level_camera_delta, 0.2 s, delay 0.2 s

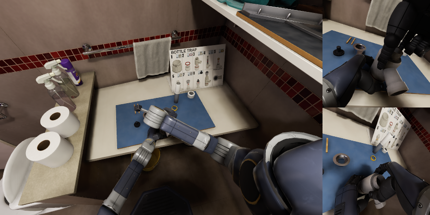R 20 599 363, 1 100 -2, 47 1 88, 52, tips 14 12 124, 24 78 125, 7 80 125, -10 43 56, -22 42 51. L 20 681 362, 74 55 40, 48 0 -88, 52, tips 15 -13 124, 24 -79 125, 6 -81 125, -10 -43 56, -22 -42 51. Base. Head -14 52. Camera 1520, 0 79 61, 100 0 0

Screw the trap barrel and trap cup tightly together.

R501499500500500500485t507537490i498482497m499481495r500499500l500500500 L501499502500500500485t503464490i497519496m499519495r500500500l501501501 B500500500 E501500
